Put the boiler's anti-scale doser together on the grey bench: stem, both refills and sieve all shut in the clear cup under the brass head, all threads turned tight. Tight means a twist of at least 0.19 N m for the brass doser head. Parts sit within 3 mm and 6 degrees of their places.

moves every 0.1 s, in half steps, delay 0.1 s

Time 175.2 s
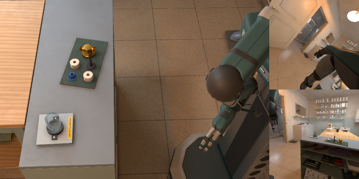C554 R575772393471588463439453436096t515488623i521606624m504606625e564676386

hold
Rm500498500
Ri498500500m500481499
Ri496500500m500456485
Ri495500500m501444462
Rm502457456
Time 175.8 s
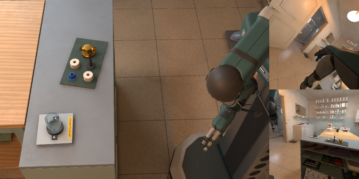C554 R575772393471588463439453436087t515488623i519605624m504574619e564676386

Ri498500500m502480467
Rm501495486
Rm501498493
Rm500500495
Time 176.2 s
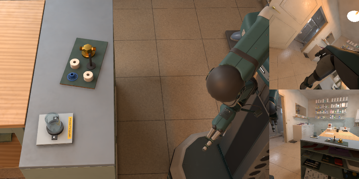C554 R575772393471588463439453436071t515488623i516605624m506544579e564676386

B502500496
B508500487
B516500473
B525499458
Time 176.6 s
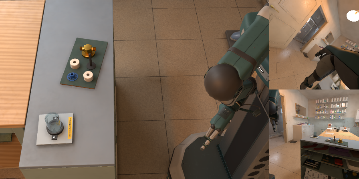C554 R573772394470588464438453437072t515488623i516605624m506544574e562676387

R494502500 B532498446
B538498436
R498500502 B542497431
B545497424
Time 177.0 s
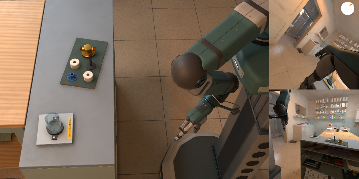C554 R550772402465588469428453448072t515488623i516605624m506544574e541676396

B546497421
B547496421
B546497424
B542497431
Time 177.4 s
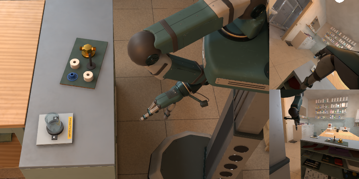C554 R521772421459588478418453466072t515488623i516605624m506544574e512676416

B537498438
B532498446
B525499459
B517499471
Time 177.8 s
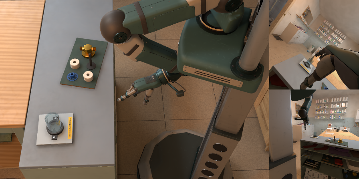C554 R503772439456588485414453480072t515488623i516605624m506544574e491676437

B508499486
R504498498
hold
hold
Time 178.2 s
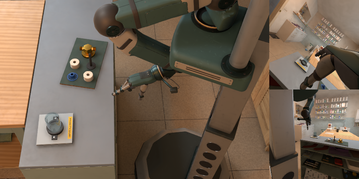C554 R500772443455588487413453483072t515488623i516605624m506544574e486676444

hold
hold
hold
R493504513498508498500t500502501i499498501 B500500500
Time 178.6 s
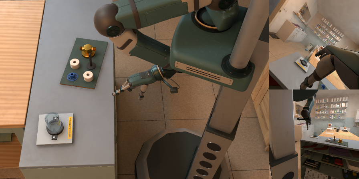C554 R500772443455588487413453483072t515488623i516605624m506544574e486676444

R482510528496516494500t500512501i499489501
R469516545493524491500i500489501
R464518555491530489500t500512501i500486501
R461520559489532489500t500508499i500488500
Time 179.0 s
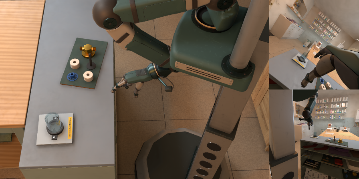C554 R495775449458590489410457496056t515498626i515594625m506544574e485674450

R459520562487532489500t500506499i500494500
R459522564487532489500t500508500i500496500
R457522568487532489500t500505500i500498500
R457522568485532489500
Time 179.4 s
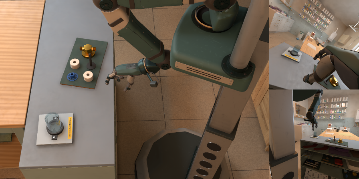C554 R487779461462592489409465521042t515507625i515586625m506544574e483669465

R457522568485532491500t500498500i500499500
R459522569483532491500t500506500i500492500m500500499
R460522571483532491500t500502500i500499500m501500500
R458524572483532493500t500507500i500493500m500500499
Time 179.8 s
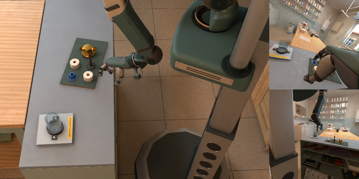C554 R478784475466593486414475545037t515510625i515581626m506544574e484664479

R456524572483530493500t500499500i500504500m500500501
R456524574482530495500i500503500
R458524576482532495500
R458526576482530497500
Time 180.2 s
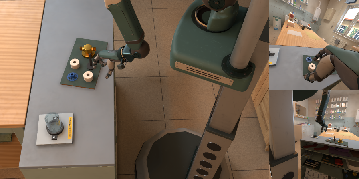C554 R469789489466592481426486565037t515511625i515583626m506544574e487661489

R456524576482530499500
R459524569482528499500
R467520563486524499500
R476516548490518501500
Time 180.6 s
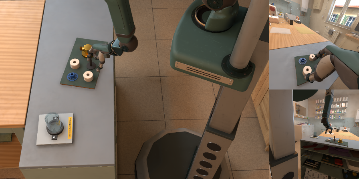C554 R459795503462589476441496581038t515510625i515583625m506544575e490662497

R485510533494512500500
R492506521496506500500
R497502512498504500500
R498500506
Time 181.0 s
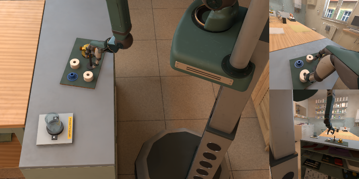C554 R456797509460588475447500585038t515510625i515583625m506544575e492664501

hold
hold
hold
R500518500
R498538500
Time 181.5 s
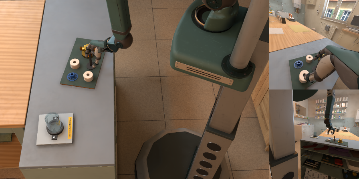C554 R456797509460588475448500585038t515510625i515583625m506544575e492664501

R494556498
R492566497500498500500
R487570493
R485568491500496500500
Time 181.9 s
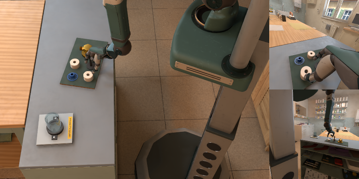C554 R455809509460588475447500585038t515510625i515583625m506544575e492674500

R485554493
R492538495500498500500
R494520496500498500500
R498510498
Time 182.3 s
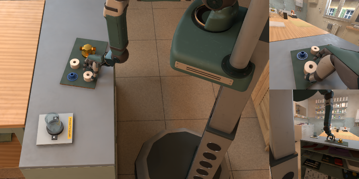C554 R452819507461588474445500584038t515510625i515583625m506544575e494686497

R500504500
hold
hold
R500500500t500512500i500488500
hold
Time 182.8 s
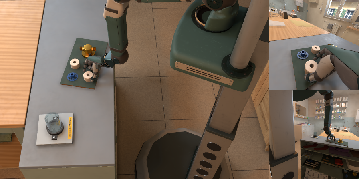C554 R452820507461588474445500583038t515510625i515583625m506544575e494687497

Rt500506500i500493500
R500500500t500499499i500501499m500500499
Rt500503499i501496499m500500497
Rt500509498i501491498
R500492500i501492499m500500497
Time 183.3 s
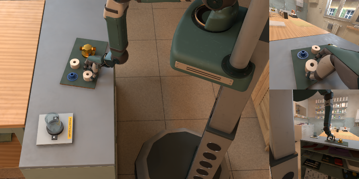C554 R452820507461588474445500583026t515518624i515575625m506544573e494687497

R500476500t501514498i501488498m500500497
R500454500i501488498m500500497
R500436502i501487498m500500497
R503422508500502500500m500500497
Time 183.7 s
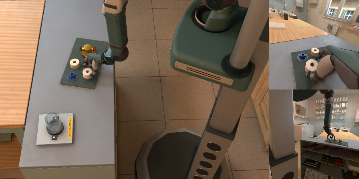C554 R452814507461588474445500583024t515519624i515574625m506544569e493683497

R507414515500504500500m500500497
R515416531500508500500
R522428550500512500500m500500497
R528446568500516500500
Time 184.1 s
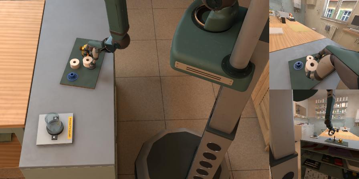C554 R454797512459588476449500586024t515519624i515574625m506544566e492666501

R533464580500520500500
R532484574500518500500m500501498
R527504556500514500500
R517514537500508500500
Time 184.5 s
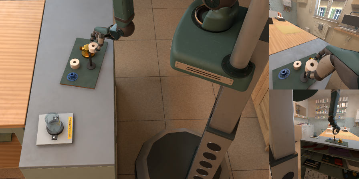C554 R460791527457588481460500592025t515519624i515574625m506544563e497658510

R507514517500504500500
R502510506
hold
hold
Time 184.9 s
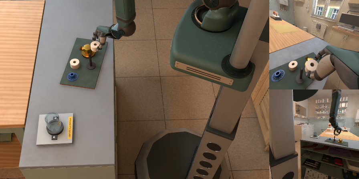C554 R461793530456588482462500593025t515519624i515574625m506545563e499660513

hold
R489504493500498500500
R477510486500494500500
R468510480500492500500
R470508480500492500500
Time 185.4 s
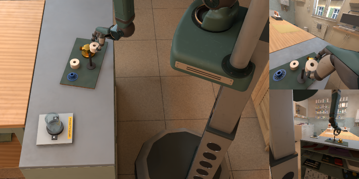C554 R459794528457588481461500592025t515519624i515574625m506545563e498662512

R477508484500494500500
R485508489500496500500
R492510495
R498512498
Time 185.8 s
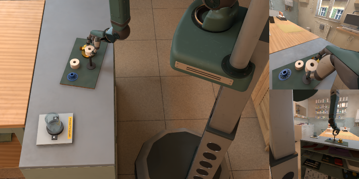C554 R454796525458588480457500590025t515519624i515574625m506545563e496663509

R502518500
R502526500
R500540500
R500554500
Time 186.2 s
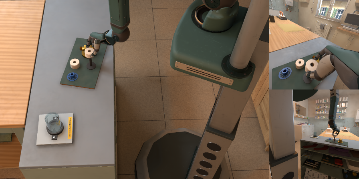C554 R454800525458588480456500590025t515519624i515574625m506545563e496667508

R500566500
R502570500
R502558502
R502542502
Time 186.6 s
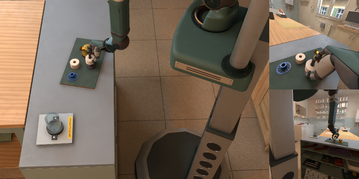C554 R454813525458588479456500590025t515519624i515574625m506545563e497680507

R500524502
R502512502
hold
R502504500
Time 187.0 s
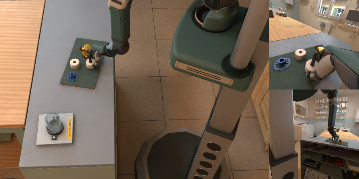C554 R454819525457588480456500590025t516519624i515573625m506545563e499687507

R500504500
hold
R500500500500500500500
hold
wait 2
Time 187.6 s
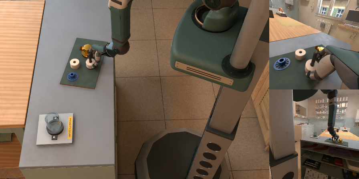C554 R454819525457588480456500590025t516519624i515573625m506545563e499687507

R500500500
hold
hold
hold
R500500500
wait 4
Rt500507499i501493499
Rt500501500i500499500
Rt500498500i500502500
Rt500496500i500504500
Rt500492500i500509500m500499502
Rt500492500m500499506
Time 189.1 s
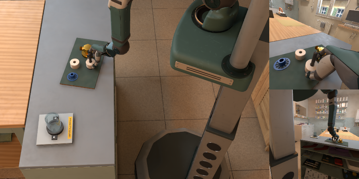C554 R454819525457588480456500590028t516517624i515576625m506545563e499686507

Rt500495500m500500507
Rt499498500m500500506
Rm500500506
hold
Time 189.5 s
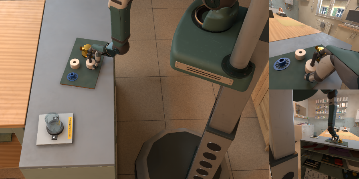C554 R454819525457588480456500590039t516510624i515583625m506544569e499687507

R500490500500498498500m500500503
R500468500502494494500
R496440500505490490500m500500501
R490412503507484487500
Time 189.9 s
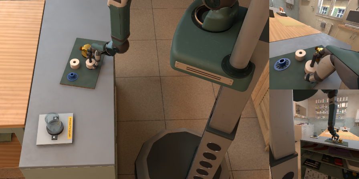C554 R454816525459589480455500589039t515510624i515583625m506544574e498683507

R472408506509480485500
R443430515509476483500
R425466518509476483500
R425504520509478487500
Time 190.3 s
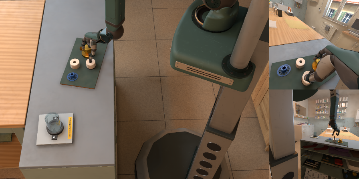C554 R449800527471594481444500583039t515510624i515584625m506544574e495665507

R445526514507484491500
R472530506505490494500
R490520503504494498500
R498510500
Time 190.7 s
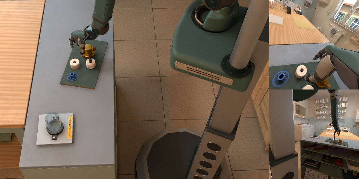C554 R438803530481597483434500575039t515510624i515584625m506544574e494670505

R500506500
R500502500500500500500
hold
hold
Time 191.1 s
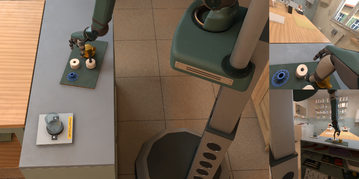C554 R437805530481597483433500574039t515510624i515584625m506544574e494672505

R498516496
R493534493500498500500
R489554487500496500500
R485560485500496500500
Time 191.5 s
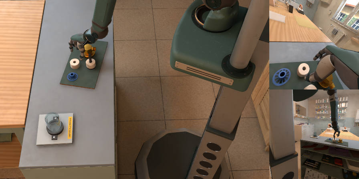C554 R436809529481597483432500574039t515510624i515584625m506544574e495675504

R487552485500496500500
R491536489
R496520494
R498512498
